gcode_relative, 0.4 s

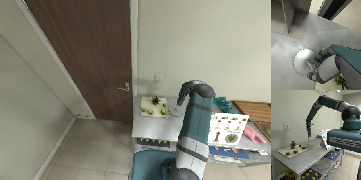R 646 -218 173, 52 -30 -80, -70 39 -60, 24, tips 15 28 124, 24 67 125, 6 66 125. Base. Camera 22 181 919, 71 8 -70, 11 -99 0

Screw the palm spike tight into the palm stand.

G91 G1 X-0.1 Y0.0 Z-0.3 A0.0 B0.0 C0.0 S14.5
M100 (thumb) 0.1 5.1 0.2
M100 (index) 0.0 -4.1 0.0
M100 (middle) -0.5 -4.5 0.1
